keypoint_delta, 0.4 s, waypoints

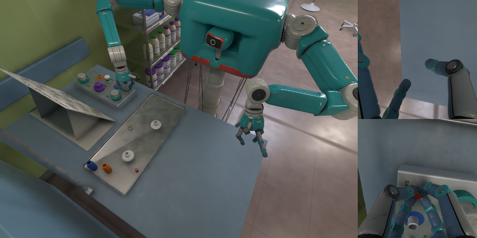R -263 672 694, 1 100 -1, -92 0 -39, 8, tips 0 -9 122, 10 0 122, 0 12 123, -11 0 123. L 298 585 328, 12 92 -37, -97 4 -23, 36, tips 0 25 124, 96 0 108, 0 -24 123, -96 0 108. Base. Camera 1578, 3 81 59, 100 -3 0

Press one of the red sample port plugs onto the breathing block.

R500506500492500498506500504t500519488i474502480m499469477r530502477 L500500500495500499504500501i499500500m500499500 B500500500
